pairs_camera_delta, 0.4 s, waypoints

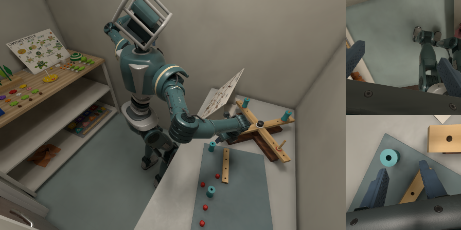R 261 130 908, -14 45 88, 89 -33 31, 47. L -175 -552 1268, 1 70 72, 60 57 -56, 110. Base. Camera 865, 0 -70 -71

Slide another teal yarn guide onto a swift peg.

R: position x=-32 y=+17 z=+19 rotation rx=-0.8 ry=-5.5 rz=-5.7 | L: position x=+0 y=+0 z=+0 | base forward=+0 left=+0 turn_left=+0.0
